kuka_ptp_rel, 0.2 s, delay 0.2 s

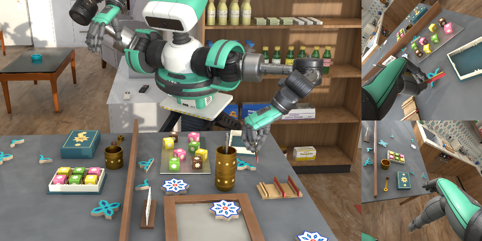R joints 152 42 -85 112 -78 98 -109, 423 -80 298, 0 0 -100, 100 0 0, 96, tips 15 -12 123, 21 106 124, 4 106 125, -13 107 122, -28 104 102. L joints 83 100 -59 90 127 -81 -64, 431 498 76, 1 1 -100, -57 82 0, 0, tips 15 -39 124, 24 -51 126, 6 -53 125, -10 -43 56, -22 -42 51. Torso joints 142. Base. Camera 1410 924 602, -75 -53 -39, -58 82 0

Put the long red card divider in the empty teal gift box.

L: PTP_REL {A1 1.84, A2 7.44, A3 -1.62, A4 10.03, A5 2.68, A6 0.95, A7 -0.69}
